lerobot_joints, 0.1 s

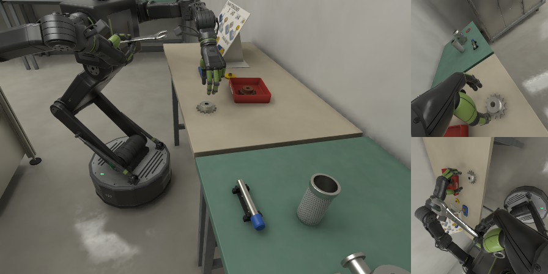R joints 84 99 -68 113 -26 75 -86, 329 -277 1103, -4 99 15, 31 15 -94, 1, tips 15 38 124, 24 54 126, 6 54 125, -10 43 55, -22 42 50. L joints 99 -4 -93 59 93 -55 13, 558 -167 948, -1 -1 -100, -62 78 0, 64, tips 15 -7 125, 24 -86 126, 6 -87 126, -10 -41 66, -22 -40 59. Torso joints 326. Base. Camera 793 -919 1325, -23 75 -61, 94 33 4
{"right_j1.pos": 83.7, "right_j2.pos": 98.8, "right_j3.pos": -67.8, "right_j4.pos": 112.5, "right_j5.pos": -25.8, "right_j6.pos": 75.4, "right_j7.pos": -85.9, "right_grip.pos": 1, "right_thumb_x.pos": 15.1, "right_thumb_y.pos": 37.8, "right_thumb_z.pos": 124.4, "right_index_x.pos": 24.0, "right_index_y.pos": 53.9, "right_index_z.pos": 125.9, "right_middle_x.pos": 6.3, "right_middle_y.pos": 53.9, "right_middle_z.pos": 125.0, "right_ring_x.pos": -9.8, "right_ring_y.pos": 43.2, "right_ring_z.pos": 55.5, "right_little_x.pos": -21.8, "right_little_y.pos": 41.6, "right_little_z.pos": 50.4, "left_j1.pos": 99.2, "left_j2.pos": -3.7, "left_j3.pos": -93.4, "left_j4.pos": 58.8, "left_j5.pos": 92.8, "left_j6.pos": -54.6, "left_j7.pos": 13.2, "left_grip.pos": 67, "left_thumb_x.pos": 15.0, "left_thumb_y.pos": -7.1, "left_thumb_z.pos": 124.5, "left_index_x.pos": 24.0, "left_index_y.pos": -86.2, "left_index_z.pos": 125.5, "left_middle_x.pos": 6.0, "left_middle_y.pos": -86.6, "left_middle_z.pos": 125.6, "left_ring_x.pos": -10.2, "left_ring_y.pos": -40.6, "left_ring_z.pos": 65.6, "left_little_x.pos": -21.7, "left_little_y.pos": -39.5, "left_little_z.pos": 59.3, "t1.pos": 325.9, "forward.pos": 0.0, "left.pos": 0.0, "turn_left.pos": 0.0}

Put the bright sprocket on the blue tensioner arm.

{"right_j1.pos": 83.7, "right_j2.pos": 98.9, "right_j3.pos": -67.8, "right_j4.pos": 112.5, "right_j5.pos": -25.8, "right_j6.pos": 75.4, "right_j7.pos": -85.9, "right_grip.pos": 0, "right_thumb_x.pos": 16.6, "right_thumb_y.pos": 50.8, "right_thumb_z.pos": 120.2, "right_index_x.pos": 21.3, "right_index_y.pos": 42.8, "right_index_z.pos": 122.1, "right_middle_x.pos": 5.6, "right_middle_y.pos": 49.0, "right_middle_z.pos": 122.5, "right_ring_x.pos": -10.3, "right_ring_y.pos": 42.8, "right_ring_z.pos": 55.8, "right_little_x.pos": -21.5, "right_little_y.pos": 41.6, "right_little_z.pos": 50.9, "left_j1.pos": 95.8, "left_j2.pos": -3.3, "left_j3.pos": -93.8, "left_j4.pos": 59.7, "left_j5.pos": 89.3, "left_j6.pos": -52.8, "left_j7.pos": 14.2, "left_grip.pos": 67, "left_thumb_x.pos": 15.0, "left_thumb_y.pos": -7.3, "left_thumb_z.pos": 124.6, "left_index_x.pos": 24.2, "left_index_y.pos": -86.4, "left_index_z.pos": 125.5, "left_middle_x.pos": 6.0, "left_middle_y.pos": -86.4, "left_middle_z.pos": 125.6, "left_ring_x.pos": -10.2, "left_ring_y.pos": -40.5, "left_ring_z.pos": 65.4, "left_little_x.pos": -21.4, "left_little_y.pos": -39.5, "left_little_z.pos": 59.5, "t1.pos": 326.2, "forward.pos": 0.1, "left.pos": -0.1, "turn_left.pos": 0.0}
